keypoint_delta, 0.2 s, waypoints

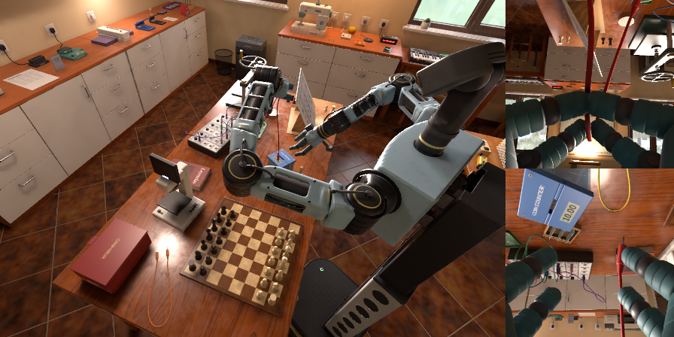R 230 705 821, -53 80 27, -43 1 -90, 48, tips 19 -32 131, 19 32 131, -19 32 131, -19 -32 131. L 129 469 850, 32 59 74, -93 4 36, 0, tips 19 4 110, 19 -7 110, -19 -6 129, -19 7 129. Base. Camera 1734, 4 72 69, 100 -5 0

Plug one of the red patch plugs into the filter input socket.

R484531483499492510489490515 L500489504529478503526480497t500492494i500512491m500504499r500496498
